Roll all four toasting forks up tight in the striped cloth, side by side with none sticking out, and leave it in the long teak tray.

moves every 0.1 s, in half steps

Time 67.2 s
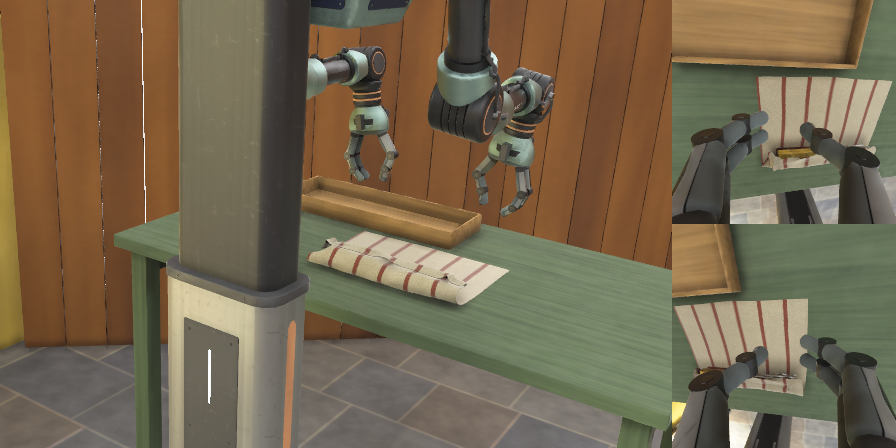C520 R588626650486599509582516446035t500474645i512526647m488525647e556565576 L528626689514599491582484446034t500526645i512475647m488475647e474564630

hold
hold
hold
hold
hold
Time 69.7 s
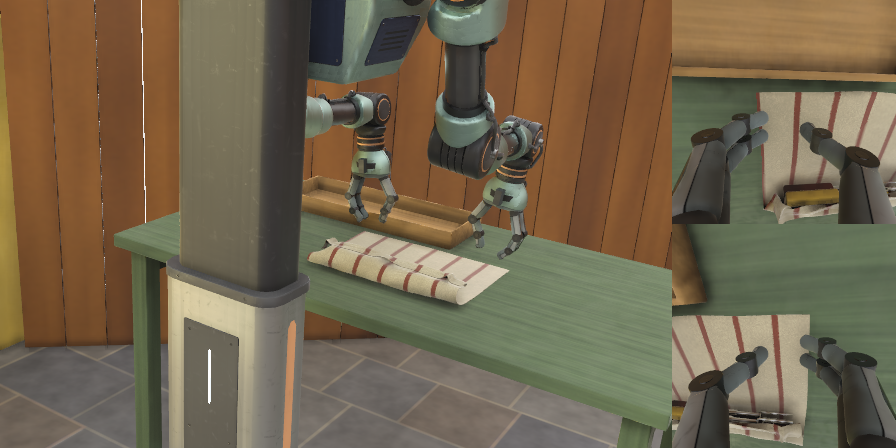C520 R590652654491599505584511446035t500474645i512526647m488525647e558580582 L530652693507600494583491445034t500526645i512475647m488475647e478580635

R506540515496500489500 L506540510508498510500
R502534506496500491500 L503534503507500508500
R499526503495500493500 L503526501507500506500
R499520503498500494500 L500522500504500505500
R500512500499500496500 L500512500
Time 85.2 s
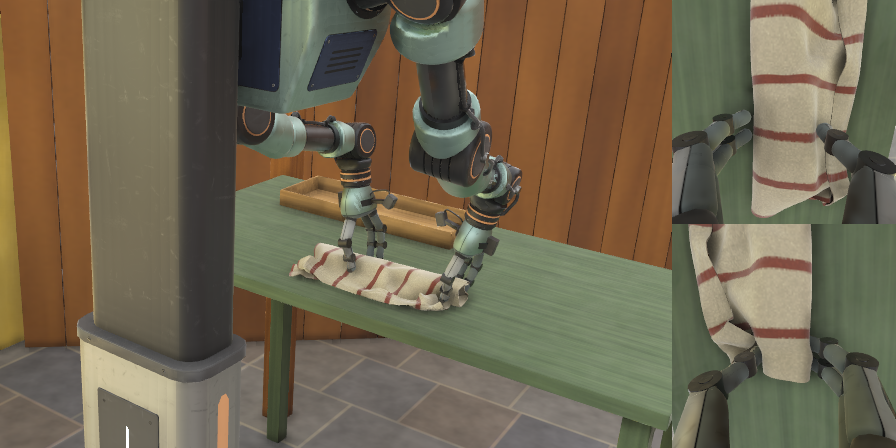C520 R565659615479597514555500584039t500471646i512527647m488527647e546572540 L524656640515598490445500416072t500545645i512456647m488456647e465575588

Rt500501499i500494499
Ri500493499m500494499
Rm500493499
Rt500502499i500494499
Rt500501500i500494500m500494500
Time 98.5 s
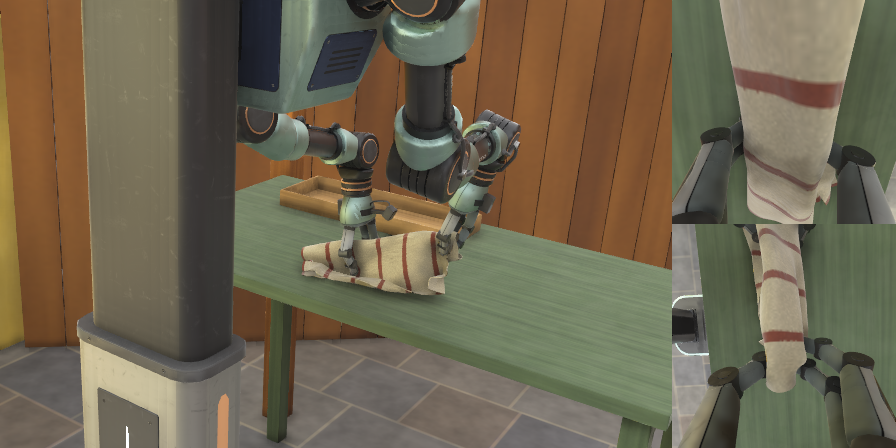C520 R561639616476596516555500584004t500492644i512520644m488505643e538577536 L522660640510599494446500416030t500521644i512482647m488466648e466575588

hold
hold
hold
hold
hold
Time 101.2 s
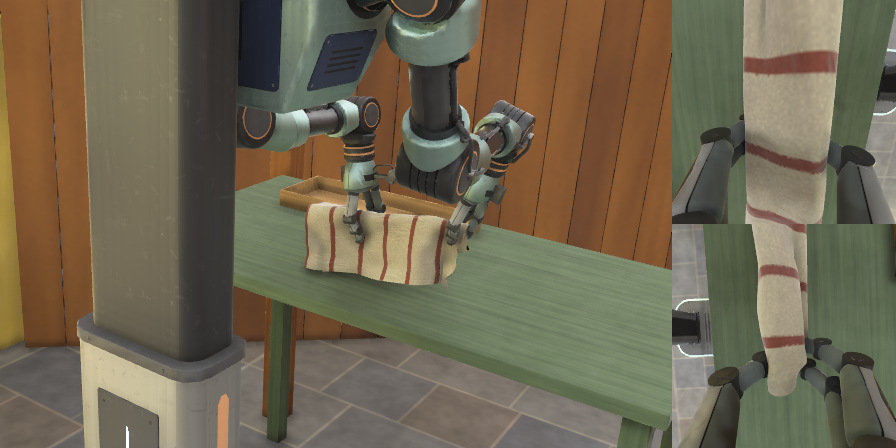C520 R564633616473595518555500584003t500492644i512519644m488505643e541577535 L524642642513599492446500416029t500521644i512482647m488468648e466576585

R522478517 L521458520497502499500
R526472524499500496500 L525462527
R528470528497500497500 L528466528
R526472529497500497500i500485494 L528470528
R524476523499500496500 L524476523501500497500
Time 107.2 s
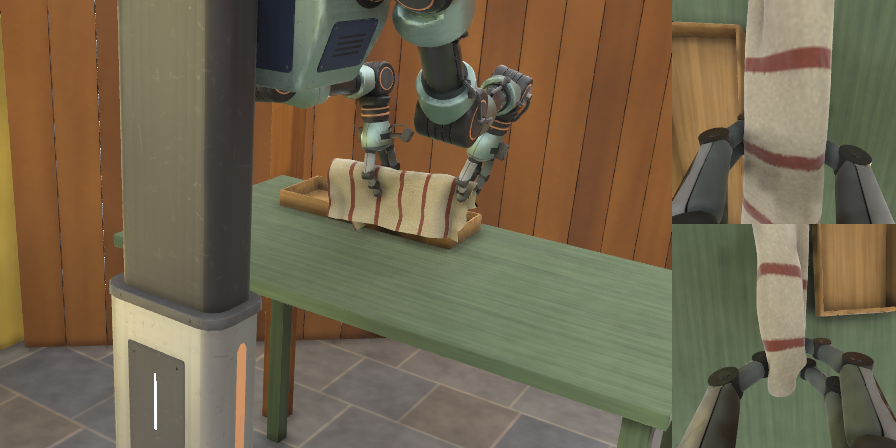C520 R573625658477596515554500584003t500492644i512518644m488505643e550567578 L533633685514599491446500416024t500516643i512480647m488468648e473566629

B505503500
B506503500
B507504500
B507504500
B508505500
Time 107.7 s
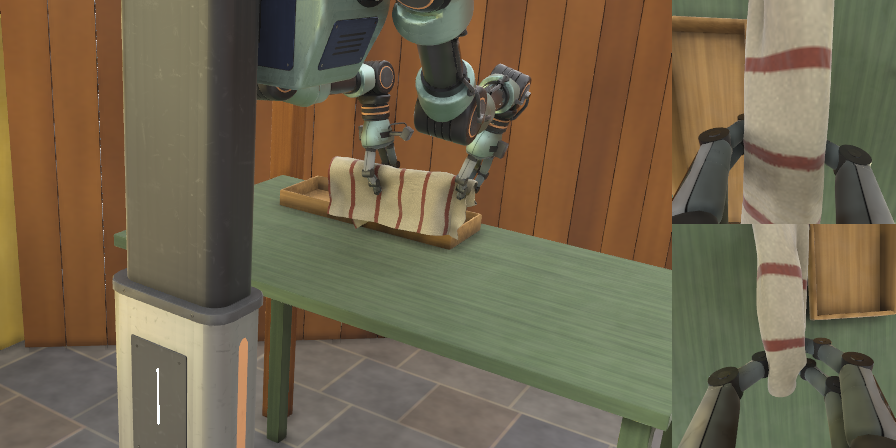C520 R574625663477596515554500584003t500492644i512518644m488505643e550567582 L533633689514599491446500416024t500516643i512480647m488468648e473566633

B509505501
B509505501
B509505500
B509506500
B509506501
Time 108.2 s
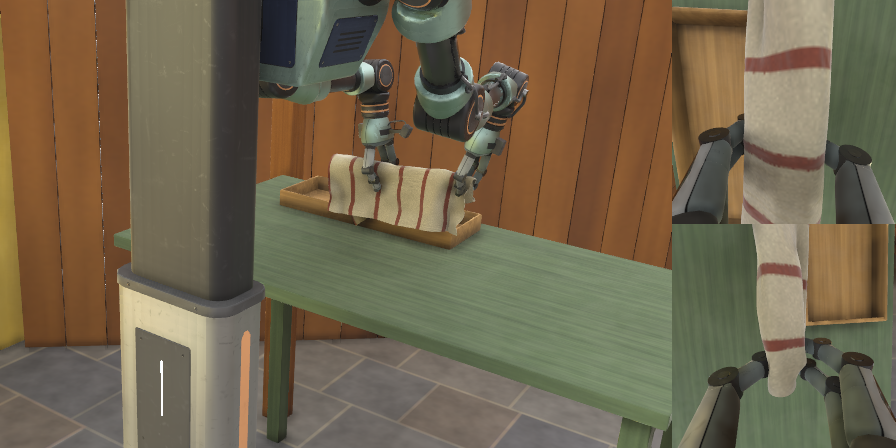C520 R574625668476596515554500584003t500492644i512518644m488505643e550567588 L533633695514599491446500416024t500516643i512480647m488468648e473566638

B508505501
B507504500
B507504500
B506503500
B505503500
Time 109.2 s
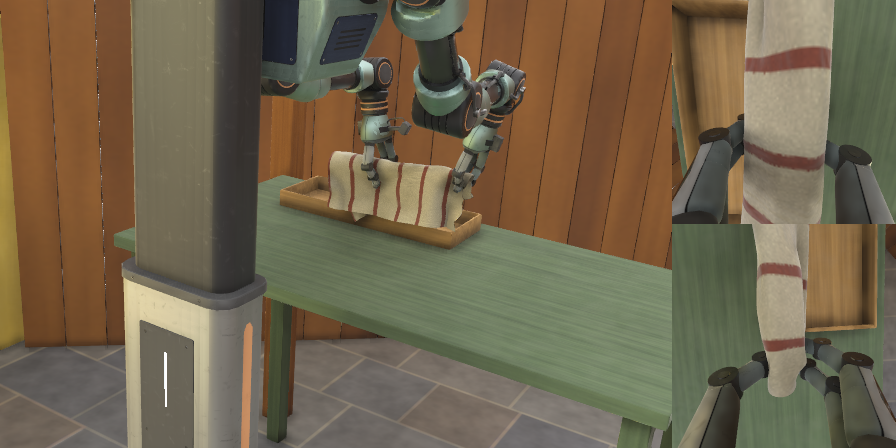C520 R573625674477596515554500584003t500492644i512518644m488505643e550567594 L533633700514599491446500416024t500516643i512480647m488468648e473566644

B503501501
B504502501
B505503500
B506504500
B507504500
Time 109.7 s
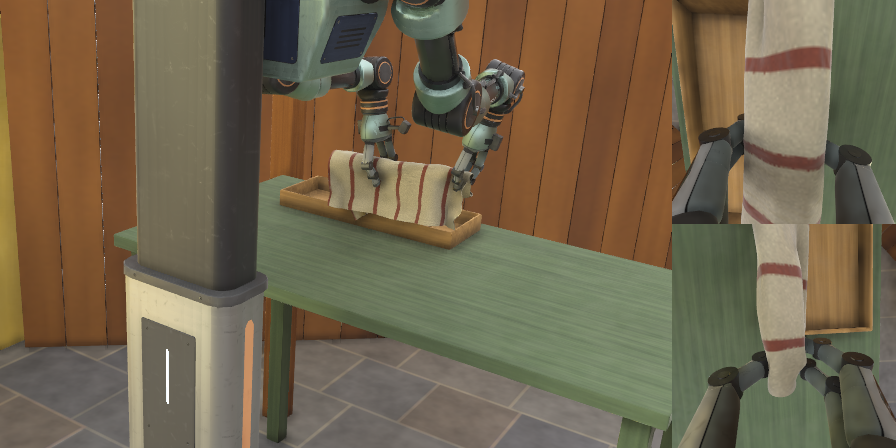C520 R574625677476596515554500584003t500492644i512518644m488505643e551567596 L533633703514599491446500416024t500516643i512480647m488468648e473566647

B508504500
B508505500
B508505501
B509505501
B509505500
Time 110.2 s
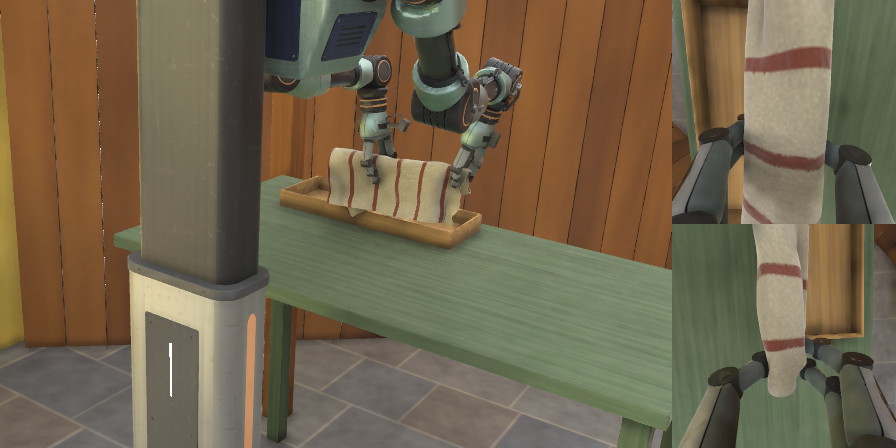C520 R573625682477596515554500584003t500492644i512518644m488505643e551567602 L533633708514599491446500416024t500516643i512480647m488468648e473566652

B509506500
B509505500
B508505501
B508504501
B507504500
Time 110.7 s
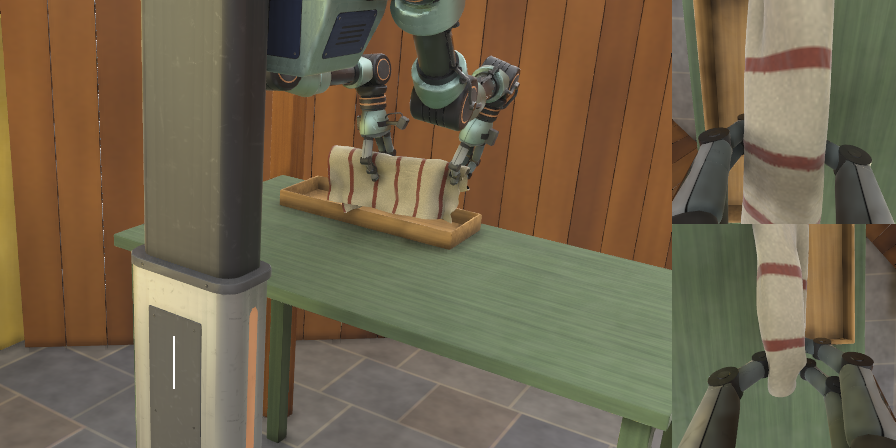C520 R574625688476596515554500584003t500492644i512518644m488505643e551567607 L533633714514599491446500416024t500516643i512480647m488468648e473566657

B506504500
B505503500
B504502500
B503502500
hold
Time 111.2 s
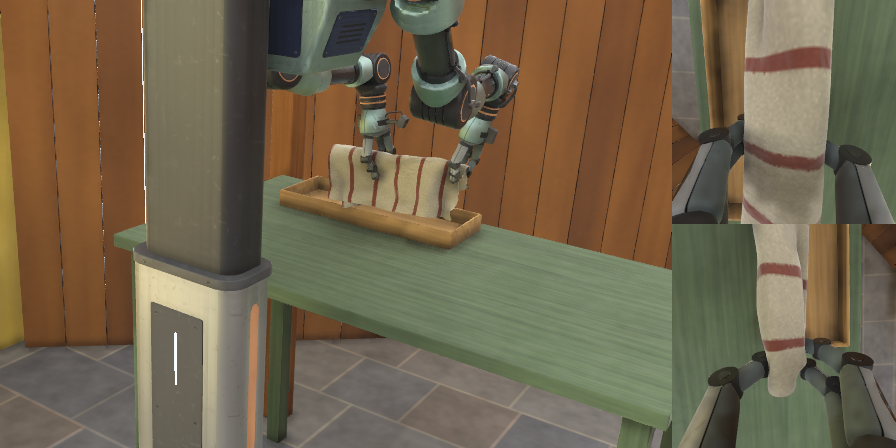C520 R574625690476596515554500584003t500492644i512518644m488505643e551567610 L533633716514599491446500416024t500516643i512480647m488468648e474566660

hold
B501500500
B502501500
B504502500
B505503501
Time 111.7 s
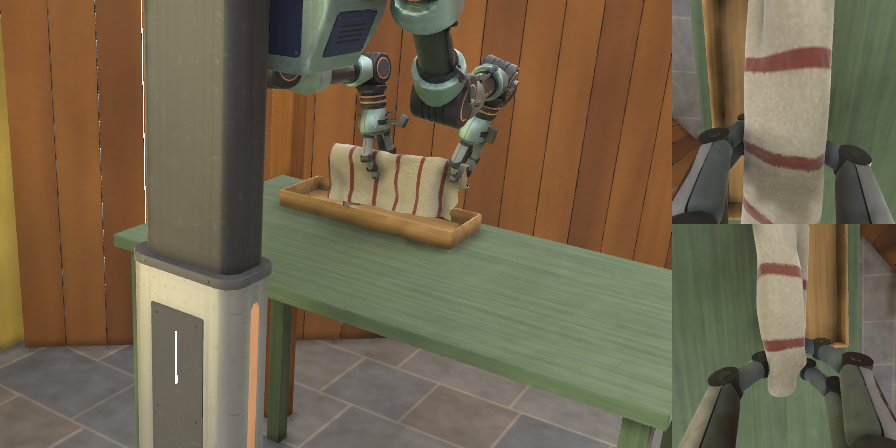C520 R574625691476596515554500584003t500492644i512518644m488505643e551567611 L533633717514599491446500416024t500516643i512480647m488468648e474566661

B506503501
B506504500
B507504500
B508505500
B509505501
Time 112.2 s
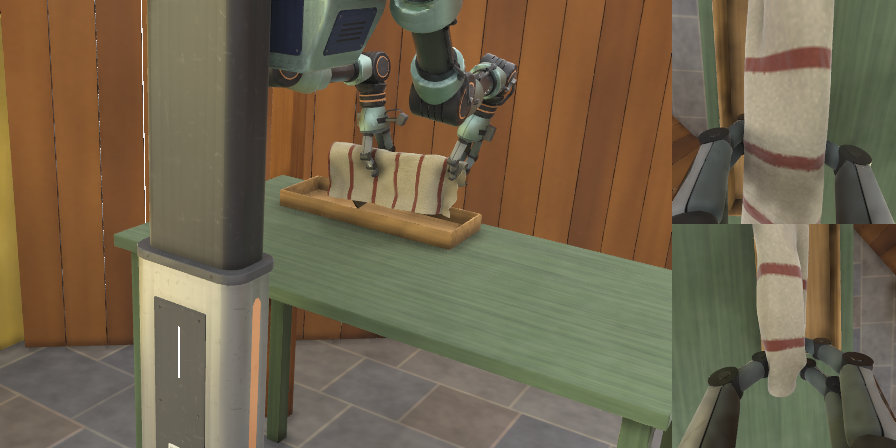C520 R574625696476596515554500584003t500492644i512518644m488505643e551567615 L533633722514599491446500416024t500516643i512480647m488468648e474566665

B509506500
B509505500
B509505500
B509505501
B508505501
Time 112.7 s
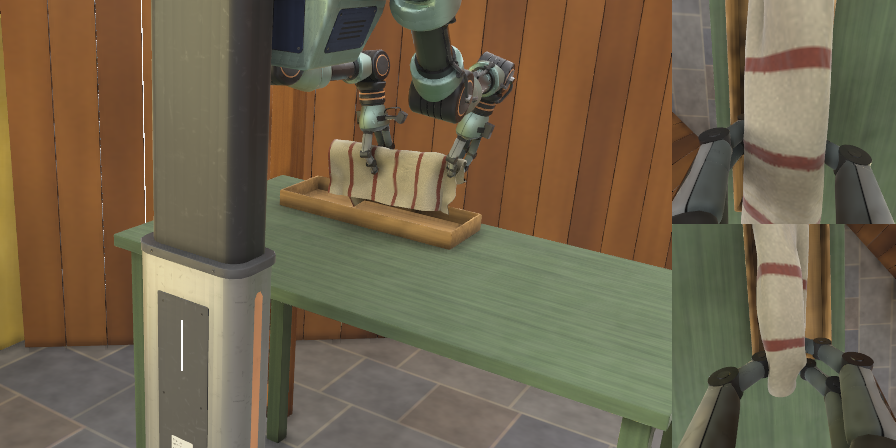C520 R574625702476596515553500585003t500492644i512518644m488505643e551567621 L533633728514599491447500415024t500516643i512480647m488468648e474566671

B508505501
B507504500
B506504500
B505503500
B504502500
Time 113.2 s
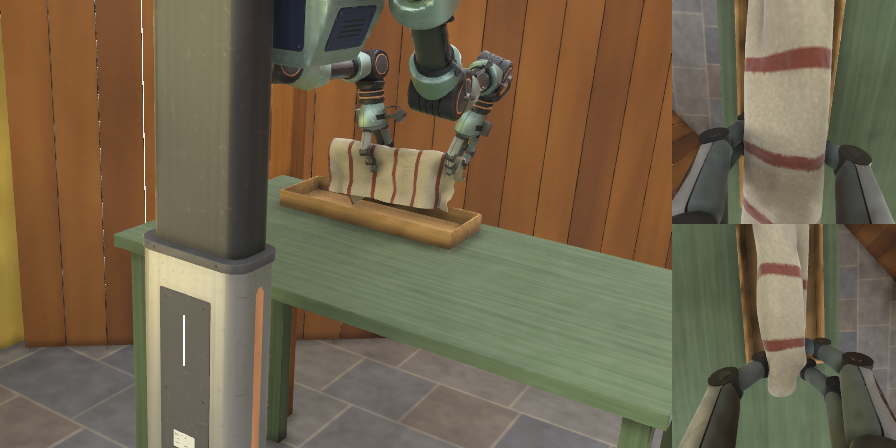C520 R574625706476596515553500585003t500492644i512518644m488505643e551567625 L533633732514599491447500415024t500516643i512480647m488468648e474566675

B503501500
hold
hold
B501501500
B502502500
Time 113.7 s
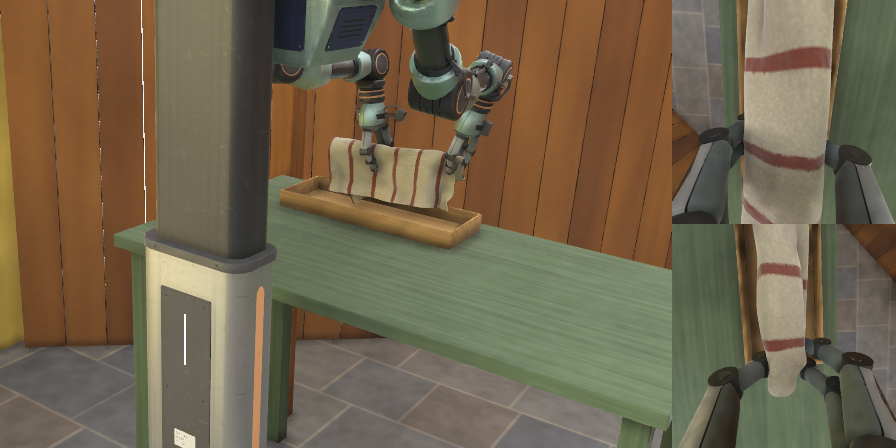C520 R574625707476596515553500585003t500492644i512518644m488505643e551567626 L533633733514599491447500415024t500516643i512480647m488468648e474566676

B504502500
B505503500
B506504501
B507504501
B508504500
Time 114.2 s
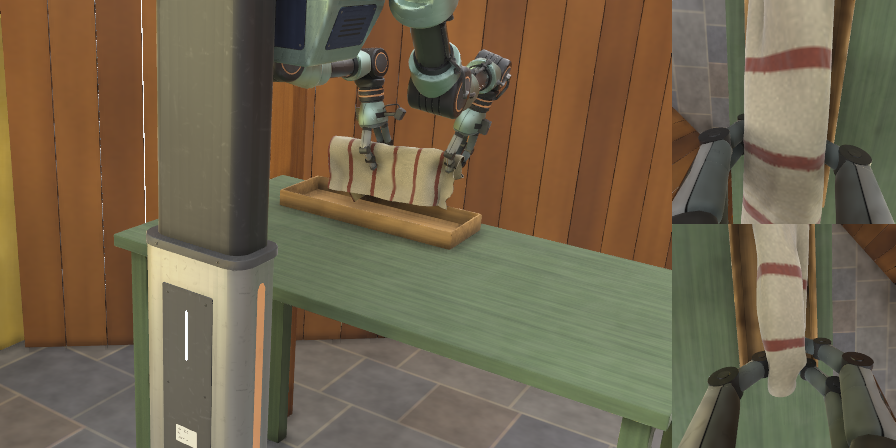C520 R574625711476596515553500585003t500492644i512518644m488505643e551567630 L533633737514599491447500415024t500516643i512480647m488468648e474566680

B508505500
B508505500
B509505501
B509505501
B509505500
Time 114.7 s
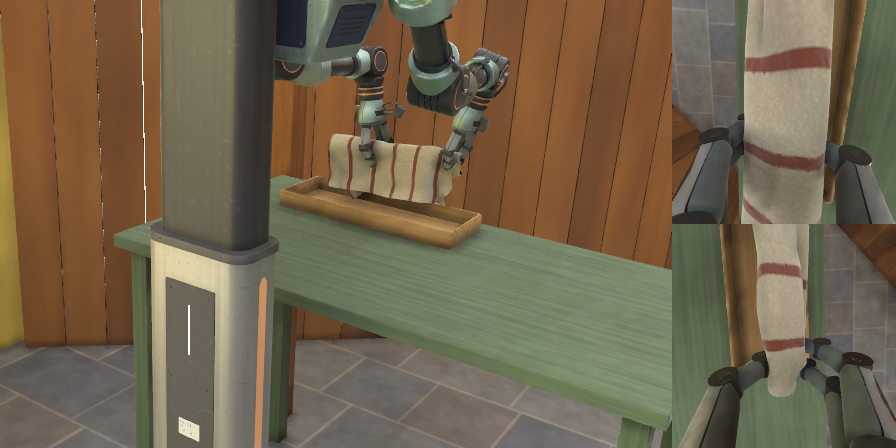C520 R574625716476596515553500585003t500492644i512518644m488505643e552567635 L533633742514599491447500415024t500516643i512480647m488468648e474566685

B508505500
B509505500
B508505501
B507504501
B506504500
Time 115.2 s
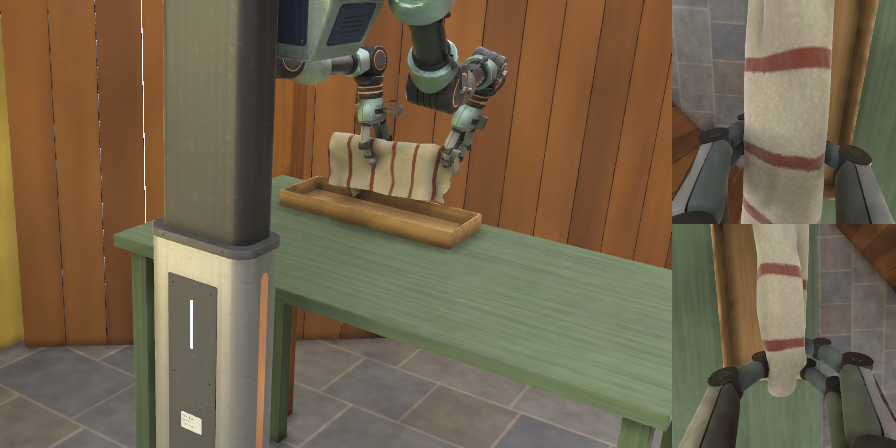C520 R573625721476596515553500585003t500492644i512518644m488505643e552567640 L533633747514599491447500415024t500516643i512480647m488468648e474566690

B505503500
B504502500
B502501500
B501501500
hold
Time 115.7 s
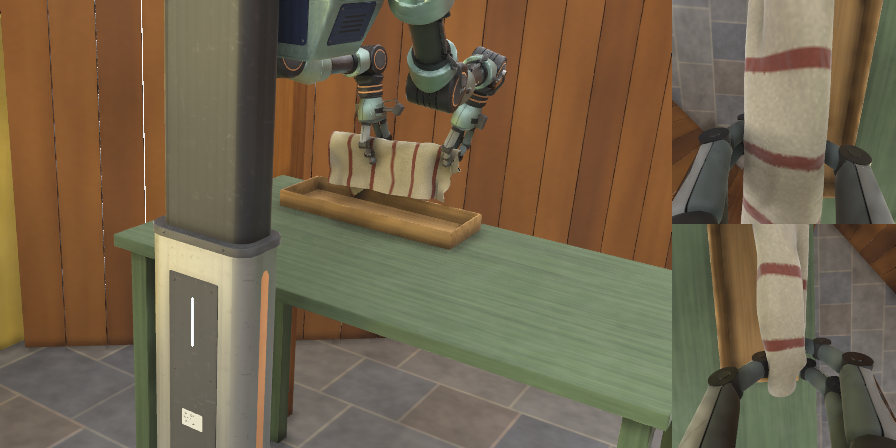C520 R574625723476596515553500585003t500492644i512518644m488505643e552567642 L533633749514599491447500415024t500516643i512480647m488468648e474566692

B501501500
B502501500
hold
hold
hold
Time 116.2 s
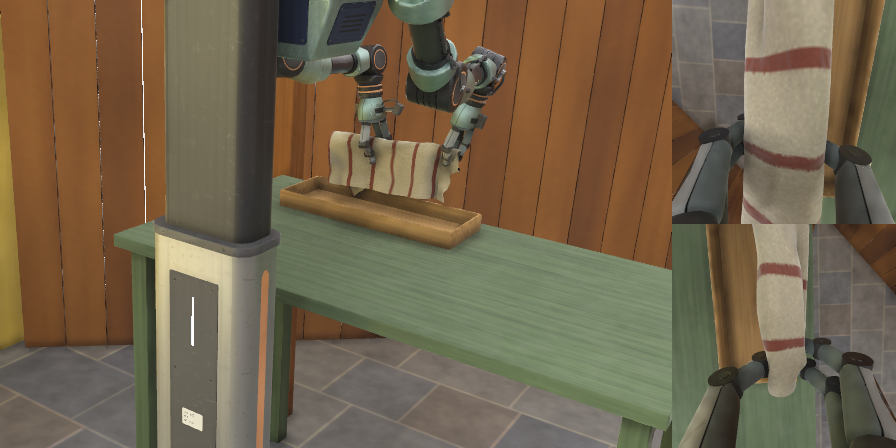C520 R574626724476596515553500585003t500492644i512518644m488505643e552567643 L533633750514599491447500415024t500516643i512480647m488468648e474566693

hold
hold
hold
hold
hold
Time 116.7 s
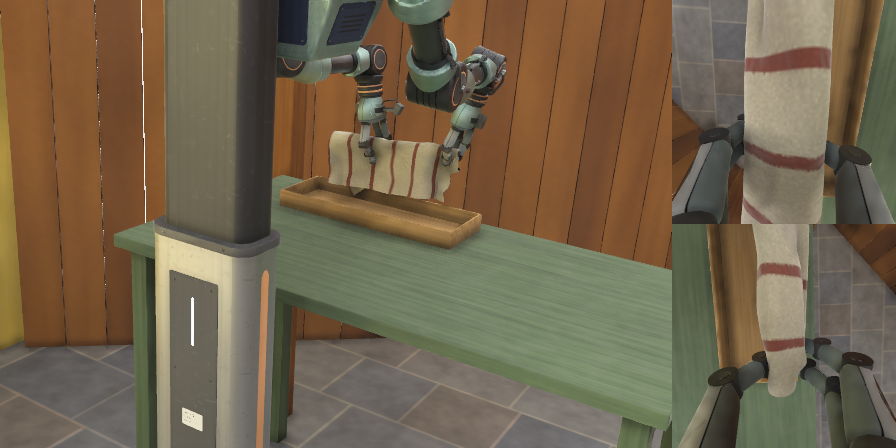C520 R573625724476596515553500585003t500492644i512518644m488505643e552567643 L533633749514599491447500415024t500516643i512480647m488468648e474566693

hold
R499496496
hold
hold
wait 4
R498512501 L497518499503500503500
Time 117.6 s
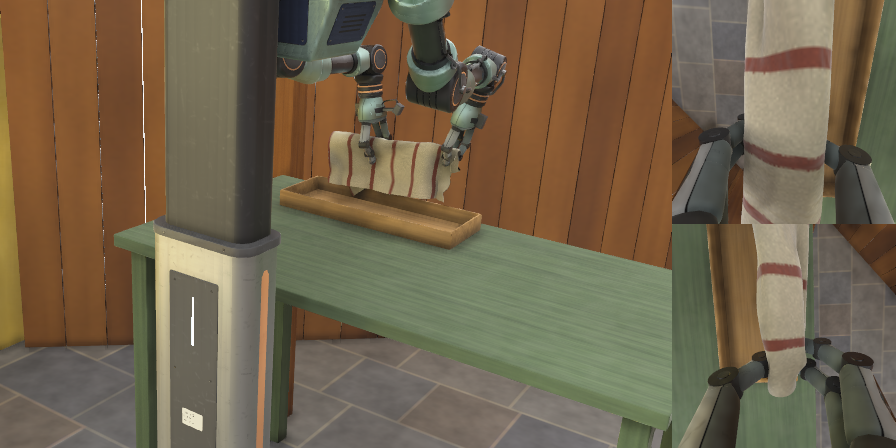C520 R574625724476596515553500585003t500492644i512518644m488505643e552567643 L533633749514599491447500415024t500516643i512480647m488468648e474566693

R498528505 L498542501504500505500
R496532501 L496550495504500505500
R492526497 L492544490504500505500
R487520488499500498500 L486540482
R485514482 L484534476t500495498
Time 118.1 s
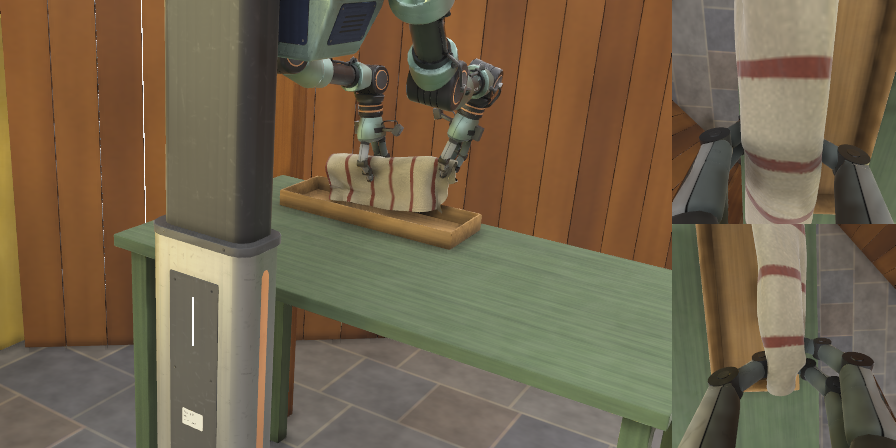C520 R573633724476596514553500585003t500492644i512519644m488505643e551567643 L532645749510599494447500415022t500513642i512481647m488468648e475564693

R482512481 L482532475t500493497
R483512483 L484528476501500502500t500491496
R485512482 L485526478t500491495
R487512483 L485524478t500492496
R488514485 L486524480
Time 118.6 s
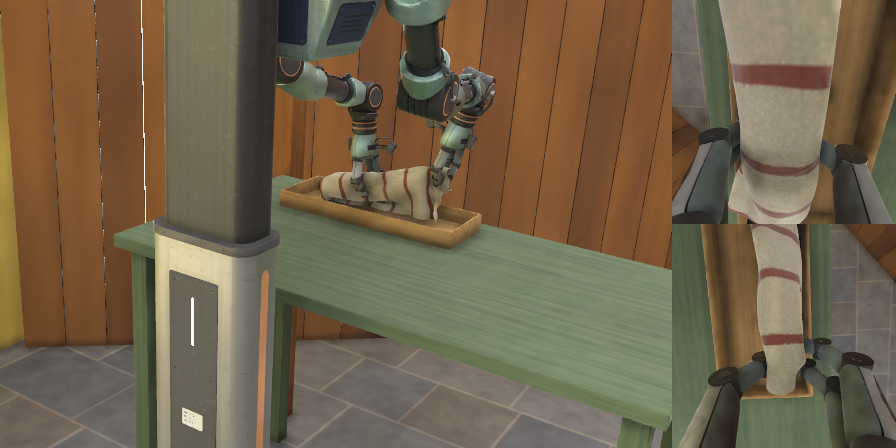C520 R569637720477596514553500585003t500492644i512519644m488505643e547572639 L528654742509599494447500415018t500509639i512479647m488468648e473569689

R489514487 L489522483
R492508490 L492510490t500494497
hold
hold
L499496498
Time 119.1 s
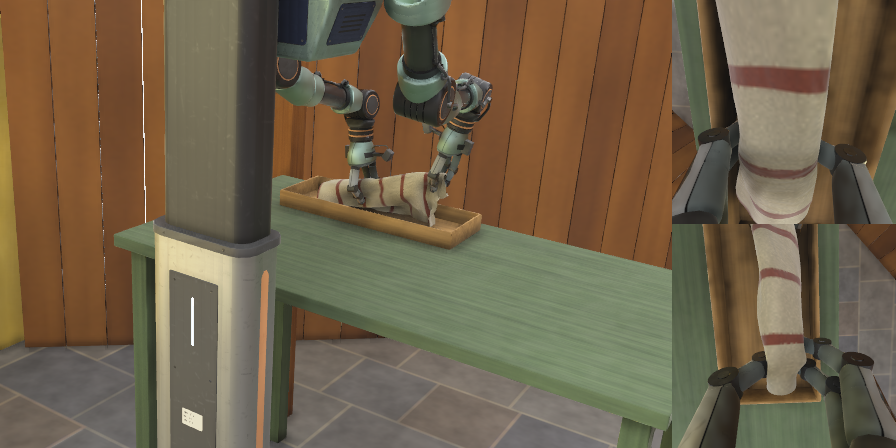C520 R567640718477596514553500585003t500492644i512519644m488505643e546573638 L526658740509599494447500415016t500507639i512479647m488468648e472571688

hold
hold
Lt500500501i500501499m500506499
L499498496t500529507i500489499m500503498
L499496496t500544506i500478498m500494498
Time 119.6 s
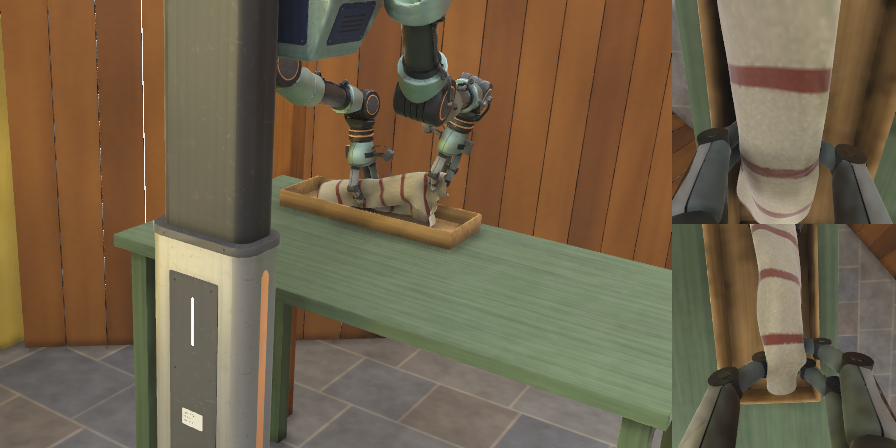C520 R567640718477596514553500585003t500492644i512519644m488505643e546573638 L527658740509599494447500415022t500513642i512478647m488470647e472570688

Lt500544502i500480499m500490498
Lt500531498i500490500m500491500
L497498497t500505499m500496500
Lt500489501
R499498498 Lt500484501i500501500
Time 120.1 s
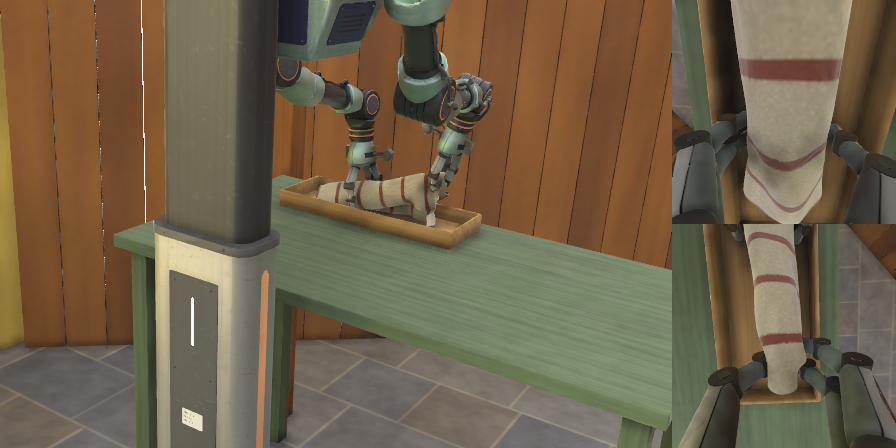C520 R567640718477596514553500585003t500492644i512518644m488505643e546573638 L527658740509599494447500415074t500552645i512460647m488461646e472571688

R500502496
R500510494 Lt500499500i500502500m500502500
R498516490499500498500 Lt500494500i500508500m500508500
R499522487499500496500 L496496495t500488499i500512499m500513499
R499528487499498496500 Lt500486498i500512498m500512498
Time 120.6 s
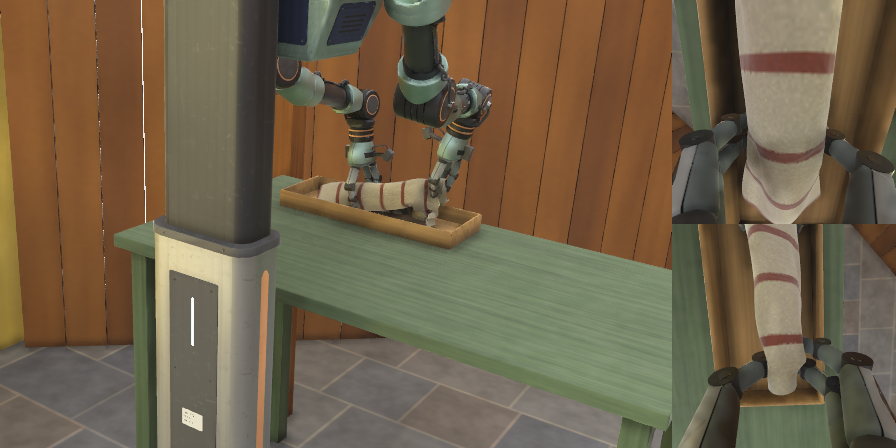C520 R568643717478597514553500585003t500492644i512518644m488505643e546574637 L527658740509599494447500415059t500541645i512465647m488465646e472571687

R499532487497498497500 Lt500490499i500509499m500509499
R499534487497500497500 L499496496t500494500
R498534488499500496500 Lt500497500i500503500
R495534487499500496500 Lt500498500m500506500
R496528489499500496500 L499494496t500499500i500502500m500505500
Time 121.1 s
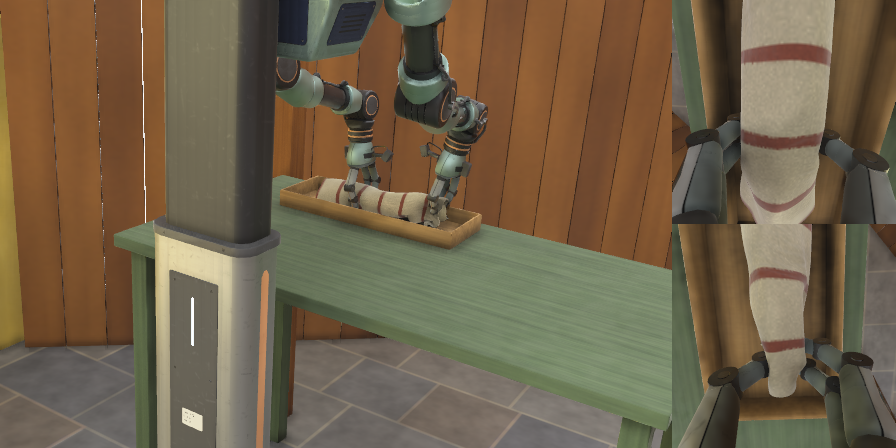C520 R568653714481598512553500585003t500492644i512518643m488505643e547574637 L526658739509599494447500415047t500535645i512471646m488469647e471572687

R495522491
R496514495 L496496495t500499500i500502500m500504499
R496508495 Li500502500
R495504493 L496496495t500499500i500501500
R494502490497498499500i500485494 L495496493m500503499
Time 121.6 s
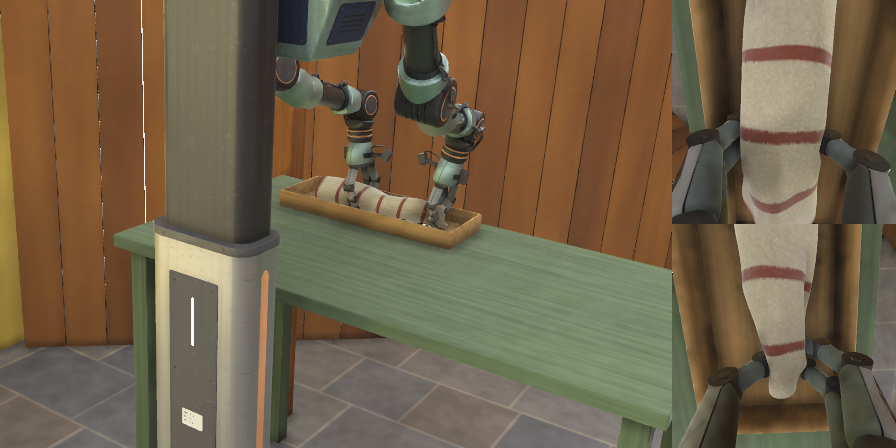C520 R567657713482598512553499585003t500491644i512517643m488505643e547573637 L526658739509599494447500415049t500536645i512471647m488469647e471572686

R492502486 L493496488
R491502482 L490496485
R488502481 L489496483
R488502481 L490496485t500499500
R491502482 L491496487
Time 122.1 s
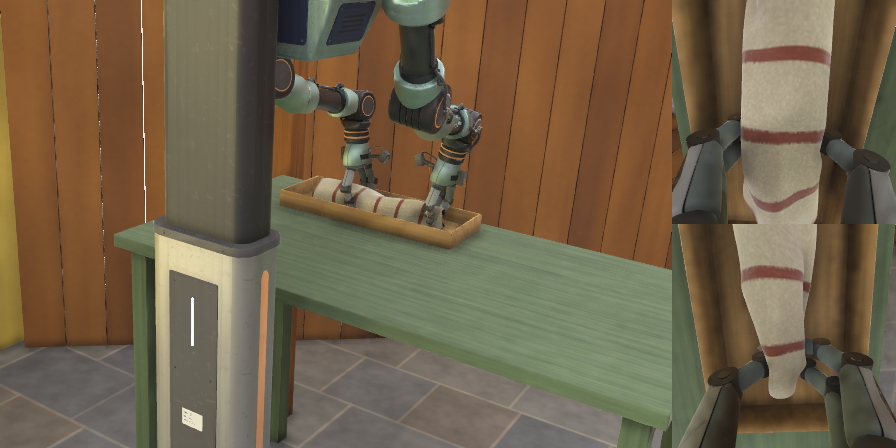C520 R565657710483598511553500585003t500491644i512517643m488505643e544576634 L524658735509599494447500415050t500537645i512470647m488469647e469576681

R492502486 L492496490
L495498491
hold
hold
hold
Rt500483502i500505505m500519504 Li500500499m500502500
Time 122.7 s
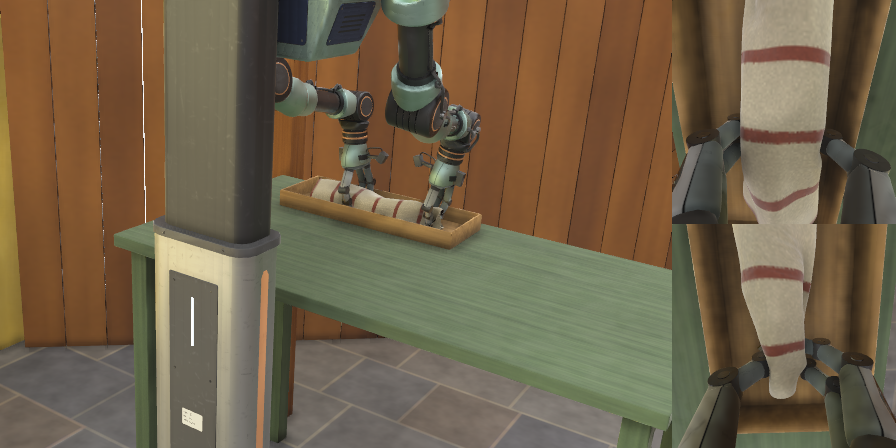C520 R565657709483598511553500585003t500491644i512517643m488505643e543577633 L523658734509599494447500415050t500537645i512470647m488469647e468577679

R498500494t500471501i500516505m500532503 L499494498t500501500i500496500m500498500
Rt500461500i500527504m500540502 Lt500504500i500491500m500493500
R499494498t500479499i500519500m500521500 Lt500505500i500490500m500491499
Rt500495500i500508499m500506500 Li500492500m500492499
R499496498500502500500t500504501i500499499m500497500 Lt500503500
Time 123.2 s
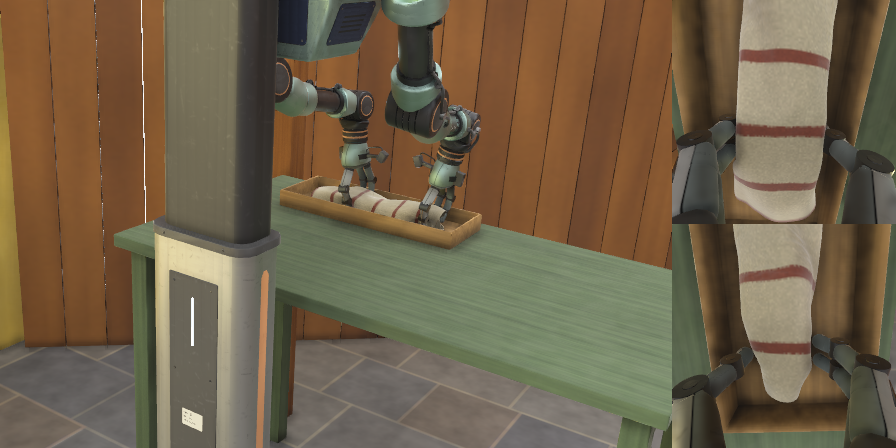C520 R565657709483598510553500585065t500458645i512539647m488540646e543577633 L523657734509599494447500415064t500542645i512461647m488460647e468577679

Lt500501500m500499500
Rt500502500
Rt500501500
R499496498
hold
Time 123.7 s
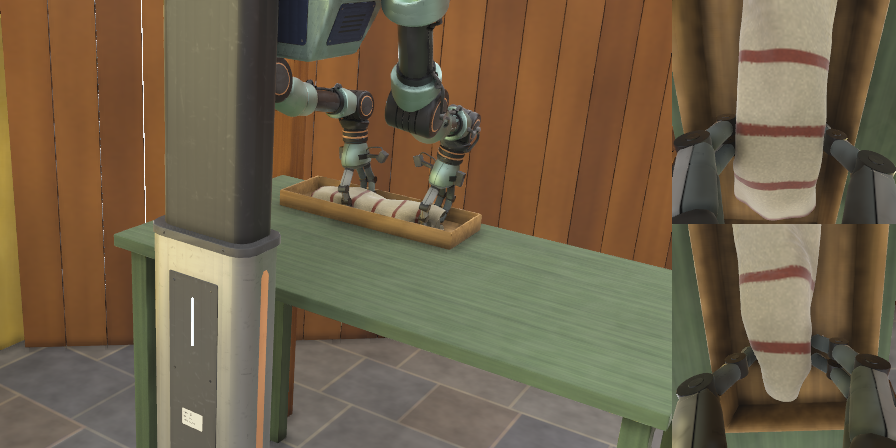C520 R565657709483598510553500585059t500462646i512537647m488537646e543577633 L523657734509599494447500415067t500543645i512459647m488459647e468577679

Lt500499500
hold
hold
R497496499
Lt500499500
R499496498 Lt500498500
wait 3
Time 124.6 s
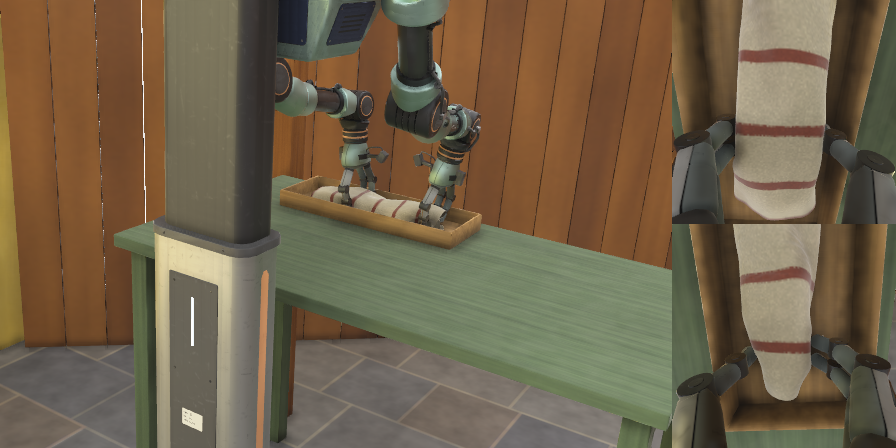C520 R565656709483598510553500585059t500462646i512537647m488537646e542577633 L523657734509599494447500415066t500542646i512459647m488459647e468577679

R499496498t500493500i500507500m500507500 L498496501t500508500i500491500m500491500
R499494498 L498494501t500514500i500488500m500486500
R499492498503500501500 L500492500499500498500t500514500m500488500
R497492499 L499492498t500507500m500495500
R499490496501500502500 L497490499499500496500t500501500
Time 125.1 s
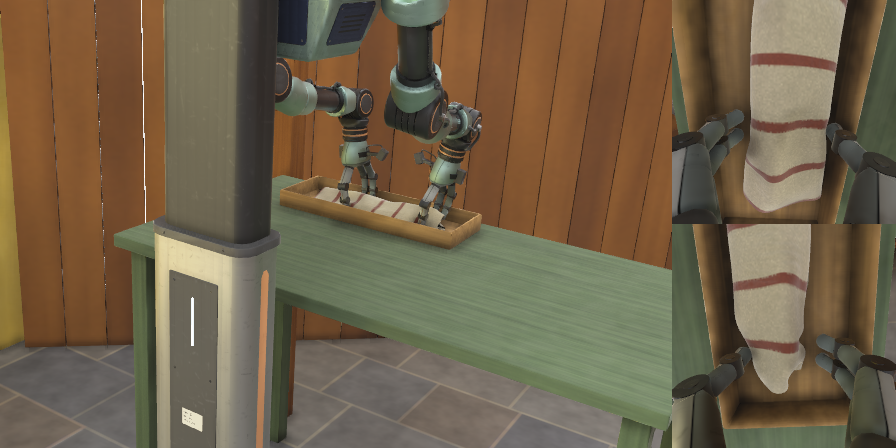C520 R565655709482598511553500585072t500455646i512544647m488544646e542578632 L523656734510599494447500415092t500556646i512448647m488446647e468577679

R499488496501500504500 L497488499t500498500
R499486498503500503500 L497486499496500495500
R499484498503500503500 L499484496496500495500
R499482498504500505500 L497482499498500494500
R501480497504500505500 L497478499497500493500
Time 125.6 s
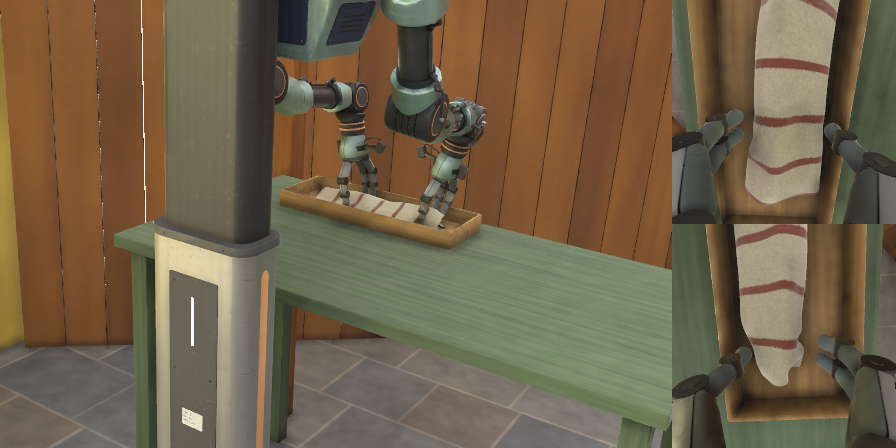C520 R565651709478597514553500585072t500455646i512544647m488544646e542579631 L523652734515599491447500415090t500554646i512448647m488446647e466578678

R502470495501500504500 L494468500496500495500
R504460494 L490456502497500497500
R507454491501500502500 L481448505
R511452483502500499500 L469444508502500499500
R516450470500500494500 L447446514505500502500
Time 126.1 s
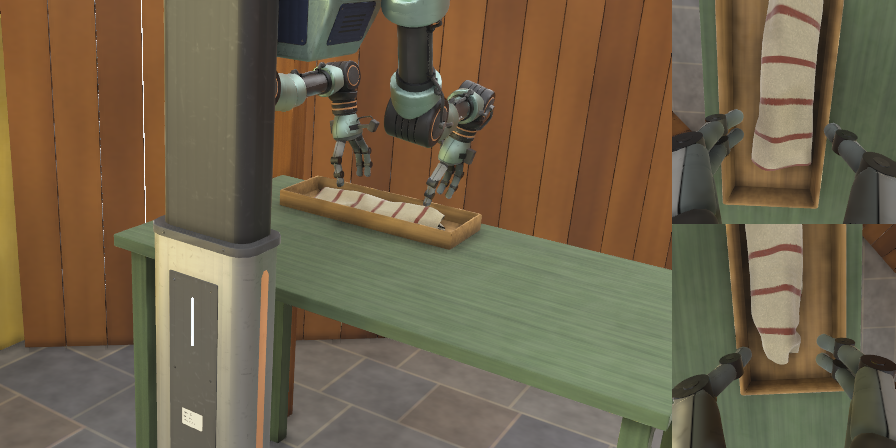C520 R567642707477596515553499585072t500455646i512544647m488544646e542580628 L519641736517598490447501415090t500554646i512448647m488446647e462581677

R524450456498500488500 L427452515508500505500
R530454444496500484500 L415456518511500506500
R531458437494500483500 L413460519512500508500
R533460436494502483500 L413462519512500508500
R535460435495502481500 L411462519512498508500
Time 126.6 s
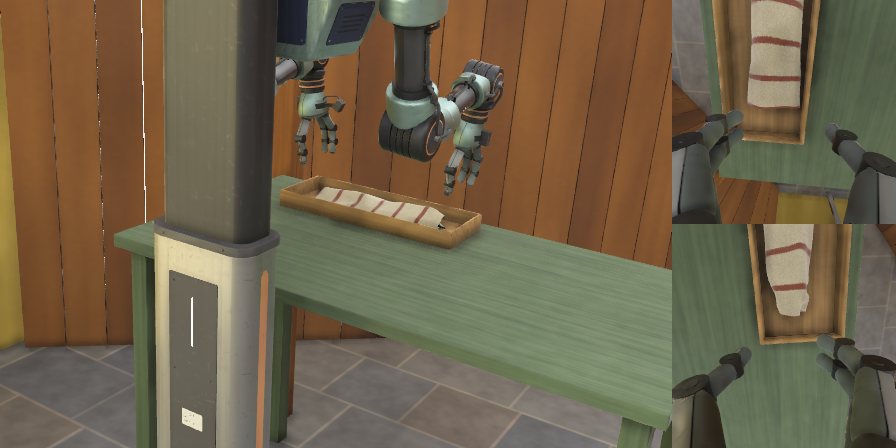C520 R576629691493599512554494584072t500455646i512544647m488544646e540585618 L495629741510599501447507415090t500554646i512448647m488446647e449586674

R534462438495500481500 L413462519509498507500
R531464441495500482500 L417462519509500507500
R521472455495500487500 L435470514508500505500
R514482469496500491500 L456480508506500504500
R508492486 L480490503
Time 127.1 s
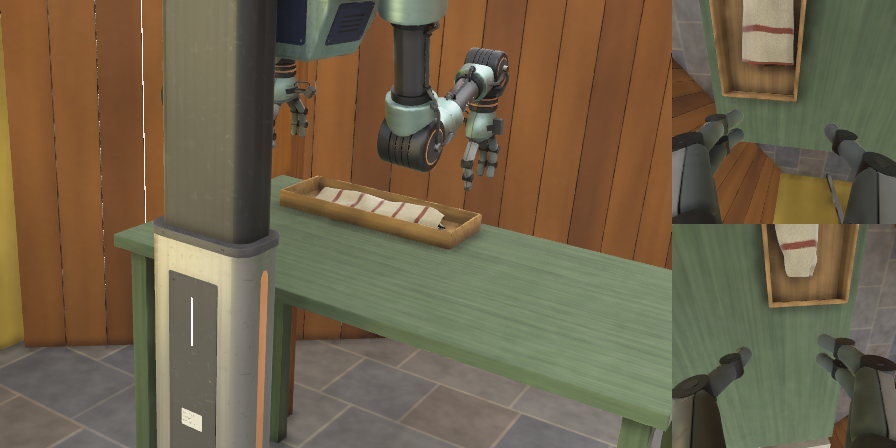C520 R583622679505599509553490584072t500455646i512544647m488544646e539588610 L478622745506599508447510416090t500554646i512448647m488446647e433587676

R504496494 L494496500501500502500
hold
hold
hold
R497498499
hold
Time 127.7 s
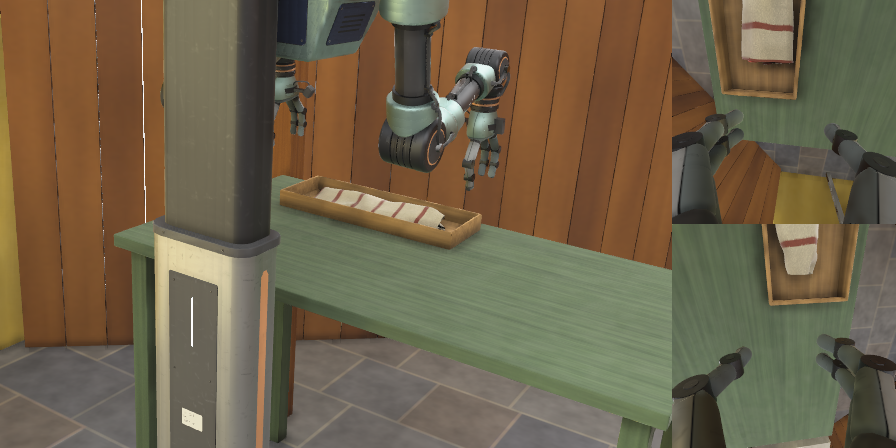C520 R583621679505600508553490584072t500455646i512544647m488544646e540588610 L477621745505600508447510416090t500554646i512448647m488446647e433587677

hold
hold
hold
hold
hold
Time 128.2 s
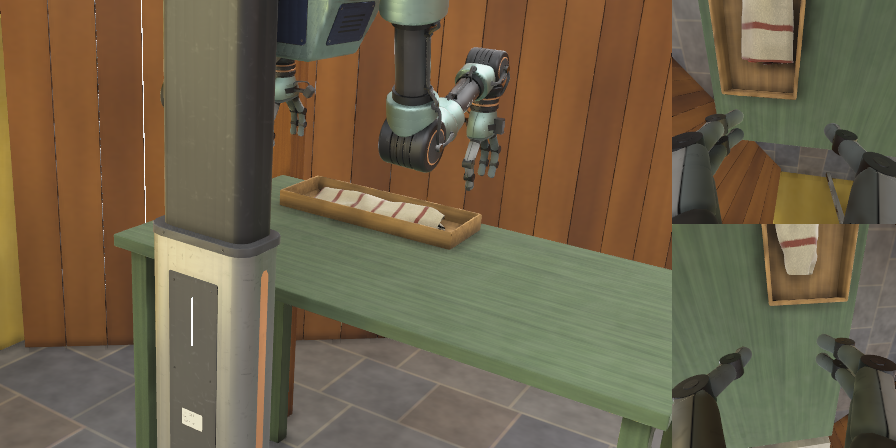C520 R583622679505600508553490584072t500455646i512544647m488544646e540588610 L477622745505600508447510416090t500554646i512448647m488446647e433587677

hold
hold
hold
hold
hold
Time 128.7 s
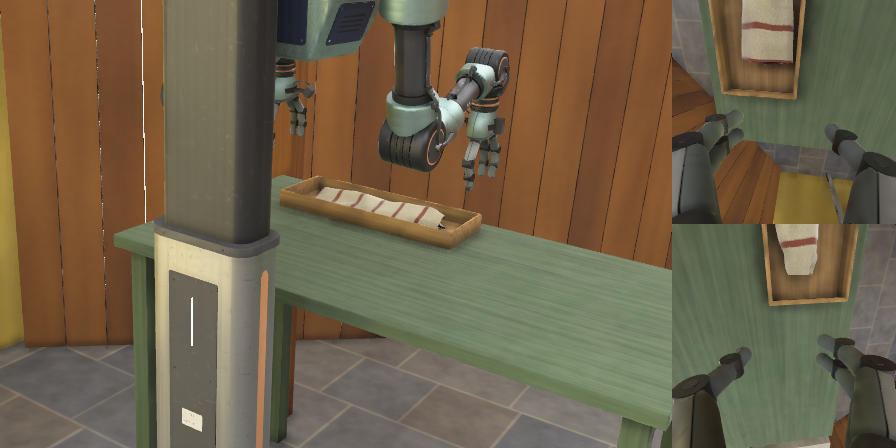C520 R583621679505600508553490584072t500455646i512544647m488544646e540588610 L477622745505600508447510416090t500554646i512448647m488446647e433587677

done
